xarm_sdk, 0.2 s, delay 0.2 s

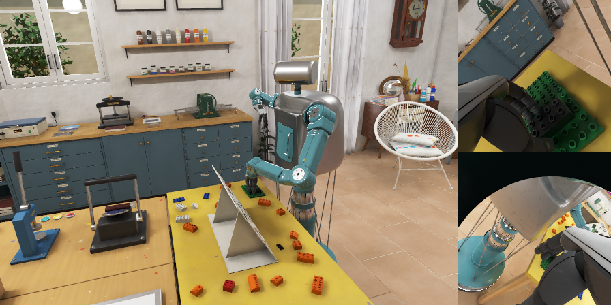R 102 -398 291, 1 0 -100, 0 100 0, 96, tips 15 -12 123, 21 106 124, 4 106 125. L 328 10 27, -1 -1 -100, 2 100 -1, 38, tips 15 -20 124, 22 -73 125, 4 -73 124. Base. Camera 795 1385 756, -23 -92 -33, -96 26 -5
right.set_servo_cartesian([102.0, -398.4, 290.9, -180.0, 0.3, -180.0])
right.set_gripper_position(850)
right.move_thumb(15.1, -12.0, 123.1)
right.move_index(21.2, 105.7, 124.2)
right.move_middle(4.1, 106.2, 125.3)
left.set_servo_cartesian([327.9, 10.0, 26.6, -179.2, -0.5, 179.0])
left.set_gripper_position(333)
left.move_thumb(15.2, -20.2, 124.0)
left.move_index(21.6, -73.0, 125.2)
left.move_middle(3.7, -72.6, 124.5)
base.move(0.0, 0.0, 0.0)

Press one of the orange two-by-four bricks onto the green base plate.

right.set_servo_cartesian([102.2, -398.4, 290.8, -180.0, 0.3, -180.0])
right.move_thumb(15.0, -11.9, 123.1)
right.move_index(21.2, 105.6, 124.3)
left.set_servo_cartesian([327.4, 74.3, 50.9, -179.2, -0.3, 185.6])
left.set_gripper_position(670)
left.move_thumb(15.1, -1.2, 124.1)
left.move_index(21.1, -91.8, 125.2)
left.move_middle(3.7, -92.3, 124.7)
